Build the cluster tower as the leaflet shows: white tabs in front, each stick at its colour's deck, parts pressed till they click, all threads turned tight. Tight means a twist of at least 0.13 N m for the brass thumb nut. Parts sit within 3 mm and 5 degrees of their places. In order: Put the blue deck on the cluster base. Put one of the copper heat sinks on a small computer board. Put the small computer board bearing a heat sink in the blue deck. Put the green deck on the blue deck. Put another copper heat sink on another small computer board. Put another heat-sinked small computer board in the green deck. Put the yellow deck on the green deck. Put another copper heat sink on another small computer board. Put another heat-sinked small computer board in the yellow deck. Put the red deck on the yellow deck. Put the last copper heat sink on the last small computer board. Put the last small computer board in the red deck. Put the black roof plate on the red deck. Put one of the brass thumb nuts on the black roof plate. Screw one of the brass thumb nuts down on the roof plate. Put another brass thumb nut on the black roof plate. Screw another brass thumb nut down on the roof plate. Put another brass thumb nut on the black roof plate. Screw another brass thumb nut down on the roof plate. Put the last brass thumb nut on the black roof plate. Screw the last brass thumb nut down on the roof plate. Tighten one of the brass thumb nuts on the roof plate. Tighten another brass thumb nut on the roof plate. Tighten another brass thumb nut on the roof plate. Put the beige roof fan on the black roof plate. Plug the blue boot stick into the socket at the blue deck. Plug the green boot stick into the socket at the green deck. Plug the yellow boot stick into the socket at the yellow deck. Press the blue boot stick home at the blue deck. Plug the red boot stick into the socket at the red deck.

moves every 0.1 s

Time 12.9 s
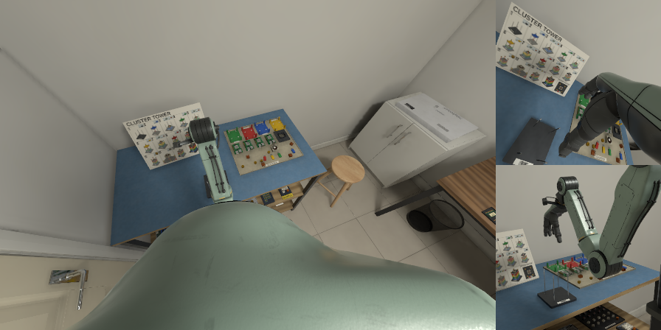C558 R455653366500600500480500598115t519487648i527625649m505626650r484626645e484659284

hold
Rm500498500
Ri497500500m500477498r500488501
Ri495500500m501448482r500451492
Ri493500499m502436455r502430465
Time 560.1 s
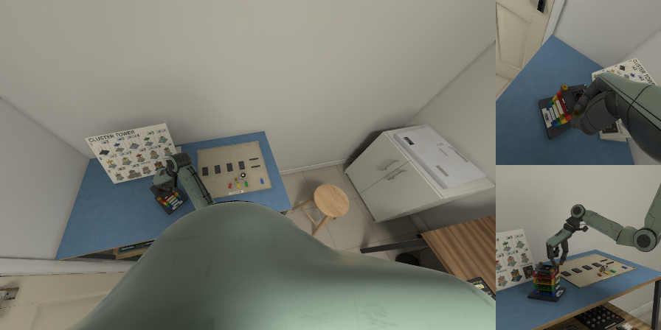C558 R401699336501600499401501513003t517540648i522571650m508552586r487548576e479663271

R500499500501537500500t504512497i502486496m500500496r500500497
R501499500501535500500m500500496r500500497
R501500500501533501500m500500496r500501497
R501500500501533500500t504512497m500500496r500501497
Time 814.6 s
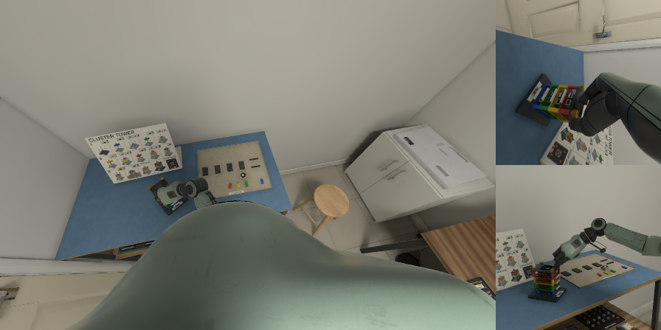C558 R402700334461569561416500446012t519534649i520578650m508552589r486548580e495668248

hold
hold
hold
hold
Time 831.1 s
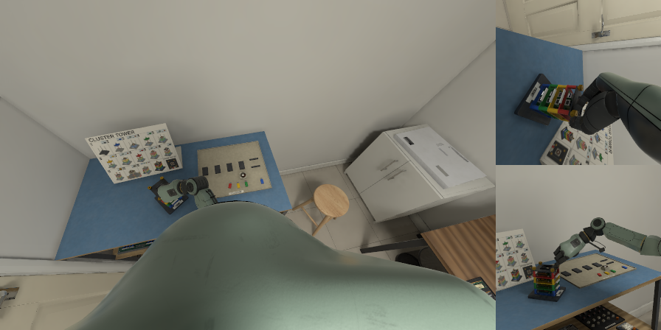C558 R402699336461570560416499446007t519537649i523571650m508554576r486552568e494668250

Rt501496500i500505500m500500501r500500501
R500502500t500495499i498508499m500499506r500498505
Rt500498499i498509499m500499507r500497508
R500501500i498508500m500498508r500497508
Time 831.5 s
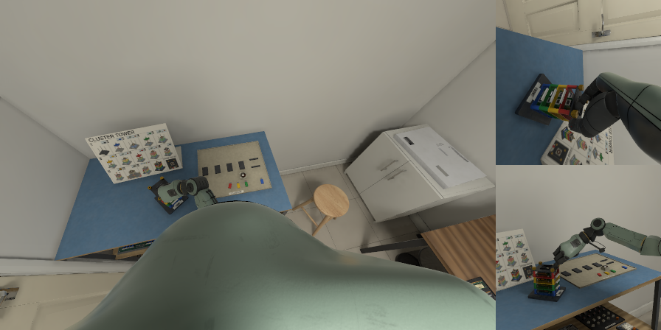C558 R402700336461570560416499446014t519533649i521577649m508553581r486549573e494668249

Rt500501500i498505500m500499506r500499506
Rt500501500m500500503r500500504
Ri500498500m500500503
Ri500496501
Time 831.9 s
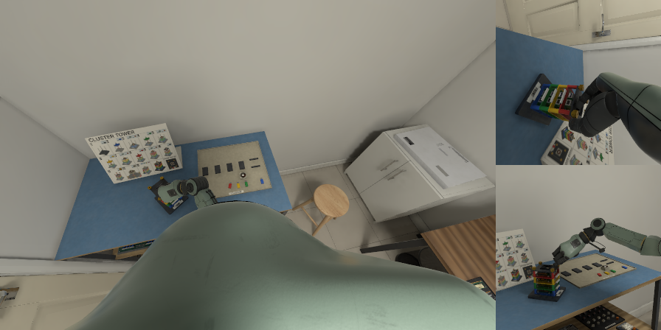C558 R402700336461570560416499446014t520534648i520581650m508552587r486548579e495668249

Rm500500503
hold
hold
Ri500499499
hold
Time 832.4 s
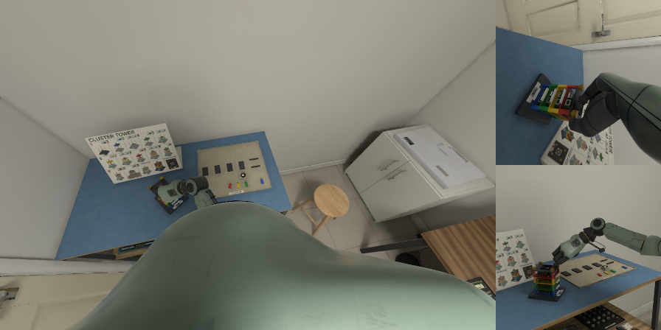C558 R402700336461570560416499446012t520534648i520578650m508552589r486549579e495668249

hold
hold
R501500501500494499500
R501500502501487499500
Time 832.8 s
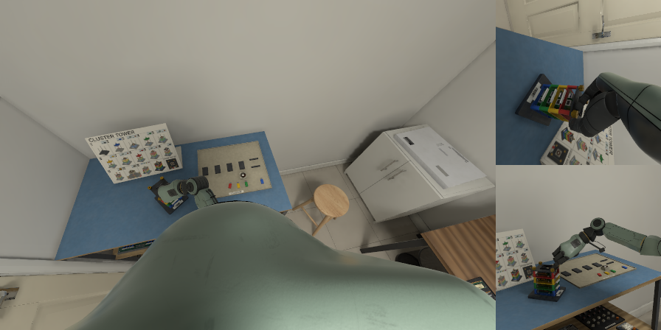C558 R402700336459570559418500443012t520534648i521578650m508552589r486549579e494668251

R502501502500484500500
R502500502500484500500
R502500502500484499500
R501500502500484499500
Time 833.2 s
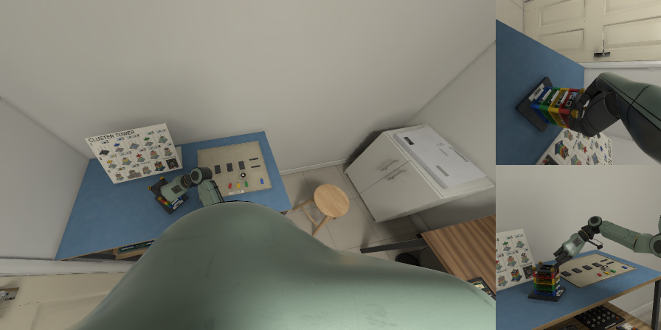C558 R403700336446569548434500425012t520534648i521578650m508552589r486549579e490667258

R501500503500484499500
R501500503499484500500
R501500503499485500500
R501500502500487499500
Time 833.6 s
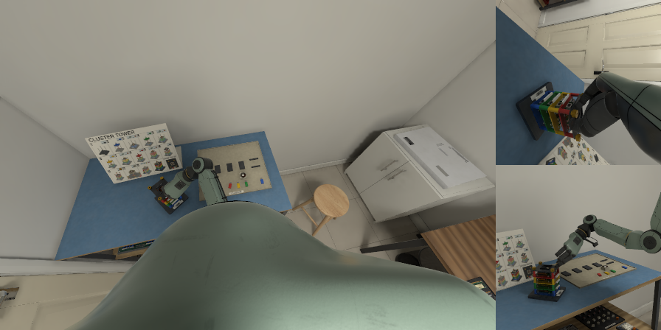C558 R403700336436569534454500411012t520534648i521578650m508552589r486549579e486664269

R501500501500492499500
hold
hold
Rt500501500
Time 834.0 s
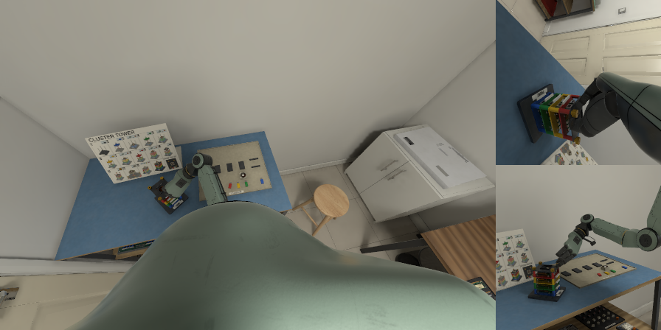C558 R403700336434570529460501408012t520534648i521578650m508552589r486549579e485663272

Rt500504500i500497500
hold
Rt500504500
Rt500504500i501497500
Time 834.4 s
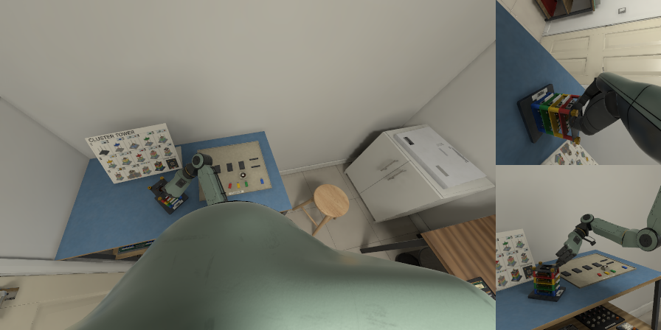C558 R403700336434570529460501408006t520538649i521575650m508552589r486549579e485663272

R500500500t500504500i501497500
Rt500499500i501497500
Ri500496500
Ri500496500
Rt500506499i500496499
Rt501518495i502486495m500500497r500500498
Rt502527491i504477490m500499496r500500496
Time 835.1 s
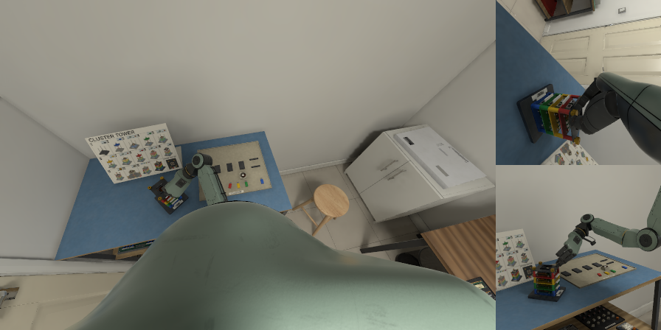C558 R403700336434570529460501408003t520540648i521571650m508553588r486549578e485663272

Rt502519494i503483494
R499500499500506500500i503483494m500500496r500500497
R499500498500512500500t502521492i503480492m500500496r500500497
R499501498500515500500t502518494i503483494m500500496r500500497
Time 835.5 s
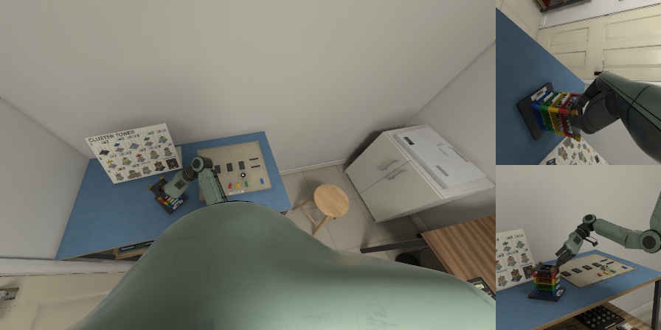C558 R403700336438570536450500414002t519540648i521571649m508552583r486549574e486664268

R498501498500516500500t502516495i502486495m500500496r500501497
R498501498501517500500t503519494i503484494m500500496r500501497
R498501498501517500500t504523492i503481493m500500496r500501497
R499501498501516500500t505526490i504479491m500501497r500501497
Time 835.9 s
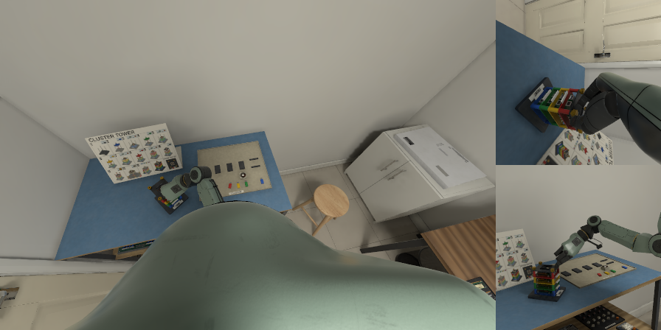C558 R402700336449570550430501429003t518540649i522570649m509552578r486550570e490667258

R499501498500516501500t505529489i504476490
R499500498500516501500t506530488i505475489m500502498r500501498
R499500498501514500500i504476490r500501499
R500500499501508500500r500501499
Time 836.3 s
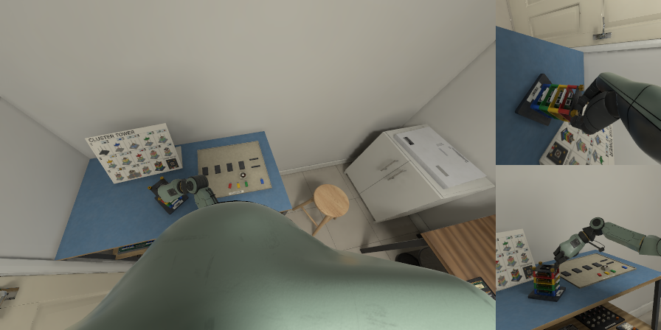C558 R402700336461570560416500445003t517540649i522569649m509554576r486551568e494667251

hold
R500500500t507528489i504479491
Rt506525491i503482493
Rt505516495i502489496
Rt501506499i500496499
Rt499500500i500499500
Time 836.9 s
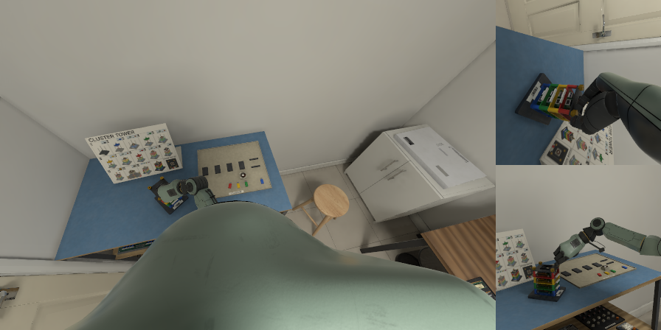C558 R402700336461570560416500445004t518539649i522570649m509554575r486552567e494668250

Rt500499500i500501500
hold
Rt501500500i500501500
Rt500498500i499502500
Rt500496499i499504500
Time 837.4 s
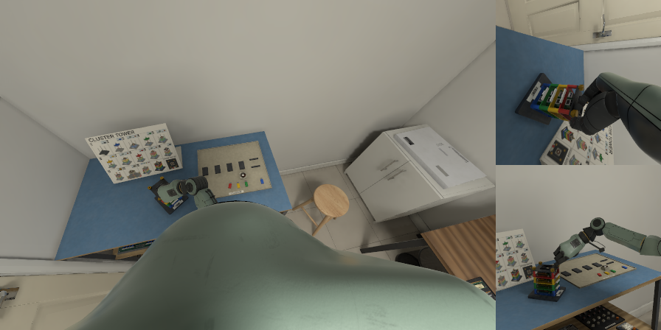C558 R402700336461569560416500446009t517536649i521573649m509554575r486552567e494668250

Rt500497499
Ri500502500
Rt501499500m500498503r500499504
Ri500501500m500500505r500499506
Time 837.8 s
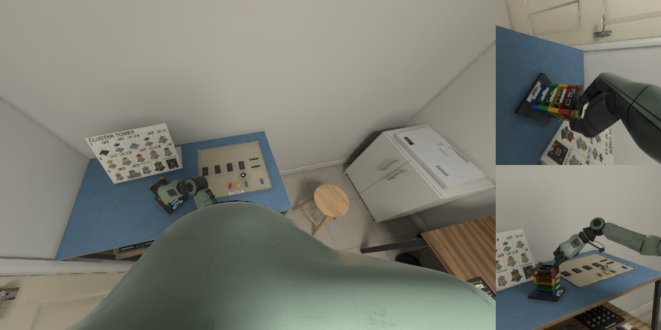C558 R402700336461569560416500446012t518534648i521576649m509553577r486551569e494668250

Rr500498506
Rt501500500m500501504
Ri500500501r500499504
Rt501501501i500501501m499497506r500499504
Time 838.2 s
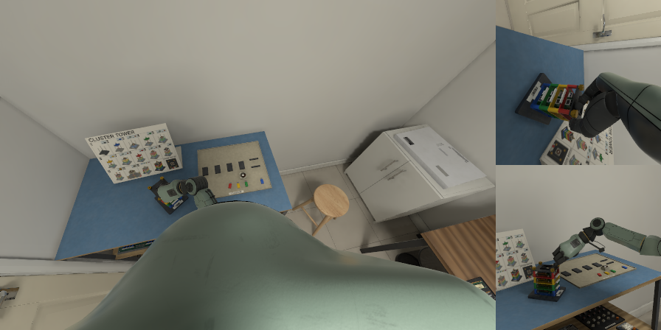C558 R402700336461569560416500446013t519534648i521577650m509554582r486549576e494668250

Rm499498505r500499504
R500500500500499500500m500499504
R501500501500493500500i499501500m500501502r500500501
R502500501500487500500m500501502
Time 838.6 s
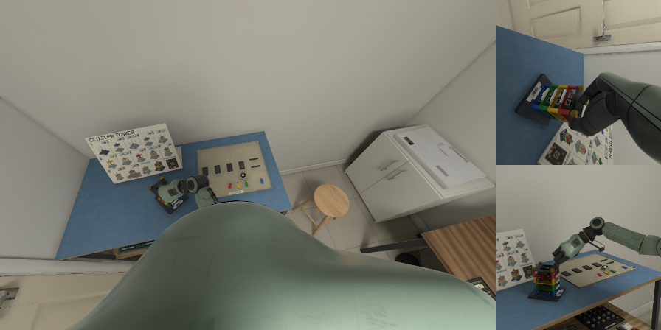C558 R402700336457569558420500440012t519535649i521578650m508552587r486548579e494667251

R503501502500485500500
R502500503500484499500m500500502r500500501
R502500502499483499500
R502500502499484500500
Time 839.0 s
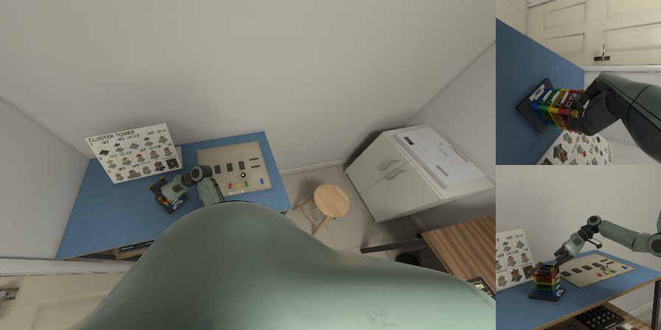C558 R403700336444569545437500422012t519535649i520578650m508552589r486548579e490666259

R501500503500485500500
R501500503500486499500
hold
R500500500499498500500
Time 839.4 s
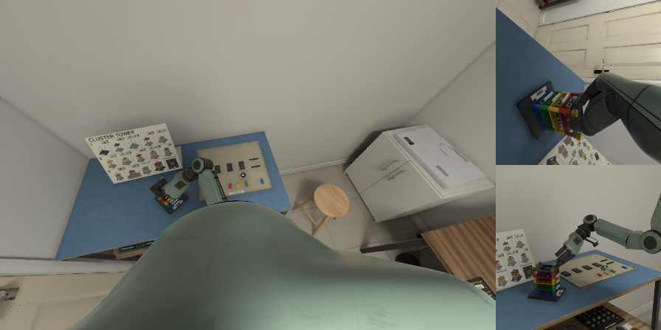C558 R403700336438569536450500413012t519535649i520578650m508552589r486548579e487665267

hold
Rt500504500i500497500
Rt501507500i501495500
Ri501494500
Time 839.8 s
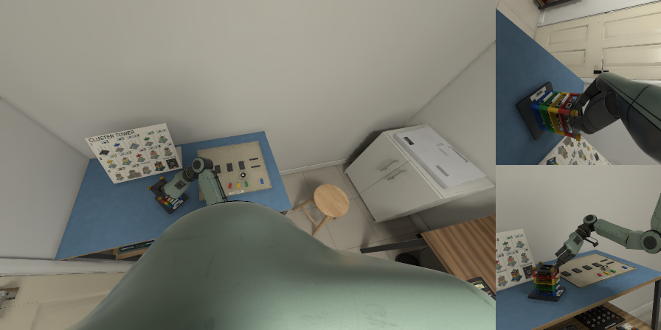C558 R403700336437569536450500413006t520538649i521575650m508552589r486548579e487665267

Rt500502499i501494500
Ri501494500
Rt501509498i501493498
Rt502521494i503483494m500500497r500501497
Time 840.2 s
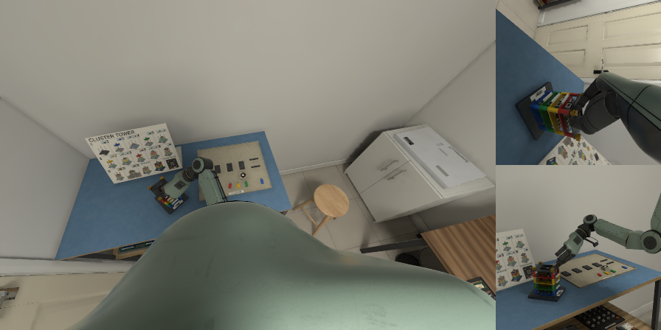C558 R403699336437569536450500413004t520539649i521571650m508552589r486548579e487665267

Rt503532488i504474488m500500496r500500496
R500500500500501499500t503529489i504476490
R499500499501507499500t503525491i504479491m500500496r500500497
R499500498501513500500t502517495i502486495m500500496r500500497
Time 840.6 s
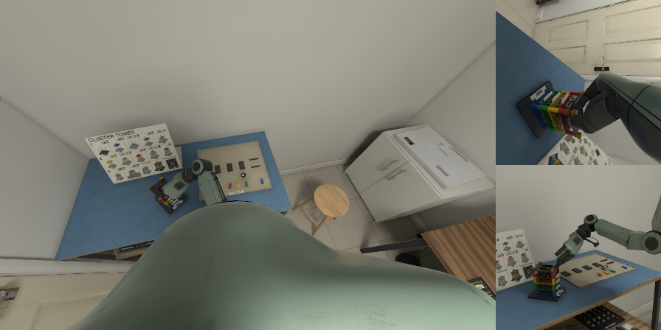C558 R402700336441570540444500417002t519541649i521571650m508553584r486549575e487665265

R499501497500516500500m500500496r500500497
R499500497500517500500t503520494i503483494m500500496r500501497
R499500498500517500500t504524492i504481493m500500496r500501497
R498500498501517500500t505526490i504478491r500501497
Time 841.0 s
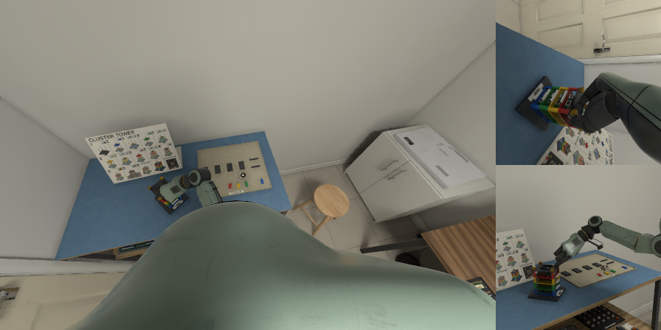C558 R402699336452570553425500433002t519540649i522571650m508553579r486550571e491667256

R498501498501516500500t505529489i504475490m500500497r500501497
R499501498501514500500t505532487i504473488m500501497
R500500498501508501500r500501498
Rt507532487r500501499
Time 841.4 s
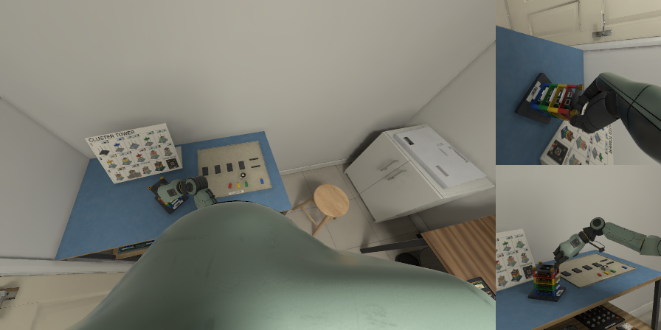C558 R402699336461569561416500446003t518540649i523570649m508554576r486551568e494668250

R500501499500501500500
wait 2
Rt505524492i502482493
Rt501507498i500495498
Rt500499500i500501500
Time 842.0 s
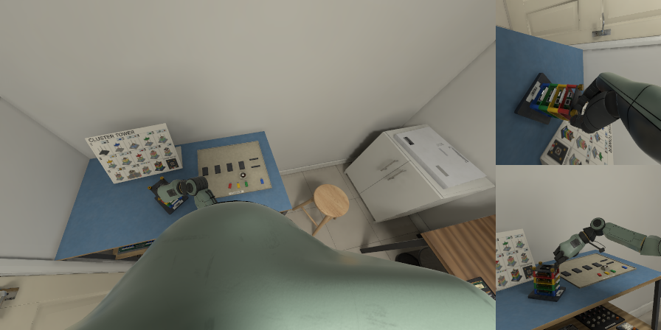C558 R402700336461569561415500447003t518540649i522570649m508554576r486551567e494668249

hold
Rt501500500i501501500
Rt501500500i500501500
Rt501497499i500503500
Rt501494499i499507500m500499505r500499504
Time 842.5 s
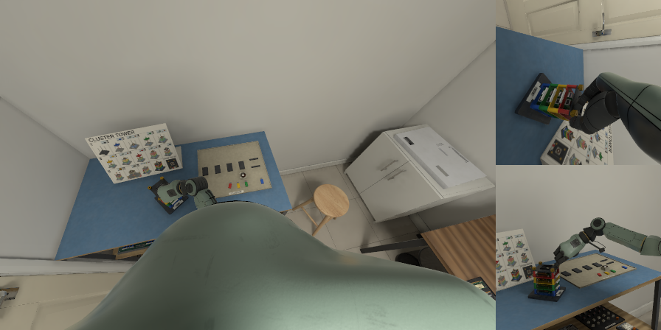C558 R402699336462569561415500447007t518537649i523572649m508554576r486551567e495668249

Rt501496500i498509501m500498508r500499506
Rt501499500i498509501m500498509r500499506
R500500501i498506501m500500504r500499506
Rm500500503r500499506
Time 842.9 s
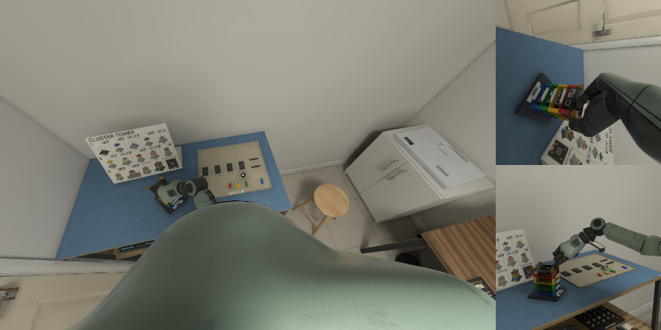C558 R402700336462569561415500447014t519533649i520582650m508552585r486550575e495668249

Rt500501500i499500500m500500503r500499505
Ri500496500
Ri501495500m499500503
R500497500m499501502
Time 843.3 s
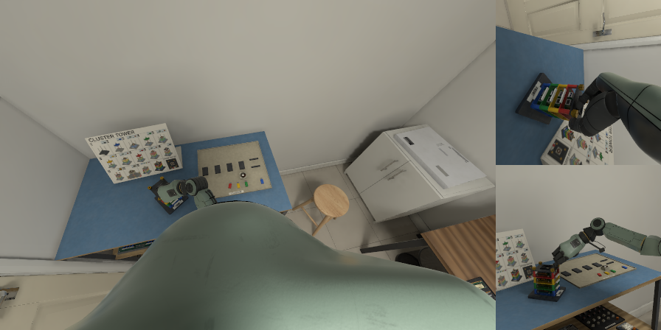C558 R402700336462569561415500447013t520534649i520580650m508551588r486549580e494668249

R499488501
R495480504i500499500m500501501
R485482512500501500500
R476488520500502500500
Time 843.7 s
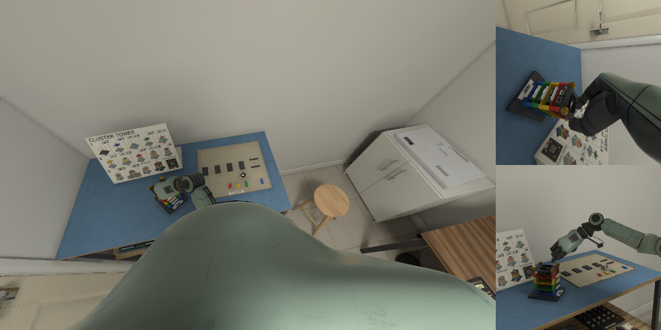C558 R399693339462569561415500447012t520534649i521578650m508552589r486549580e492667253

R471496524500503500500
R471503524
R476508520500502500500
R483509515
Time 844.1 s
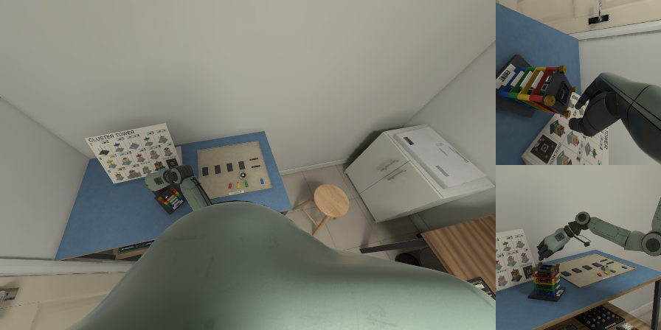C558 R387694348465570562413501450012t520534649i521578650m508552589r486549580e483665263

R491505507
hold
hold
hold
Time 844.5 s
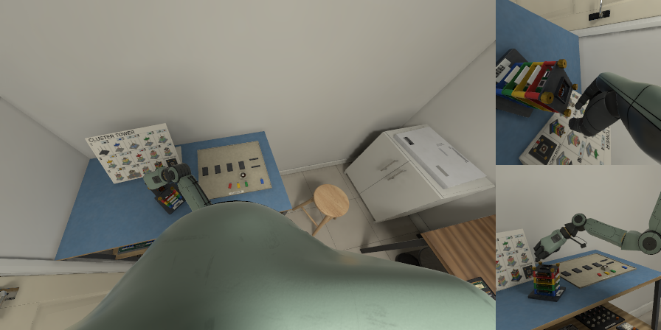C558 R385695350465569563413500451012t520534649i521578650m508552589r486549580e481664266

hold
hold
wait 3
R500505501500501500500
R500510501
